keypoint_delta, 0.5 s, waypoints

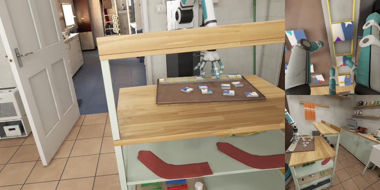R 397 439 1333, -1 100 0, 92 0 40, 85, tips 0 -51 147, 111 -36 131, 30 41 146, -30 41 147, -113 -37 129. Base. Camera 496, -3 38 92, 100 9 0

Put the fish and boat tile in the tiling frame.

R586502435555501441446499560t500500500i502499498m500500500r499500500l500500500 B500500500
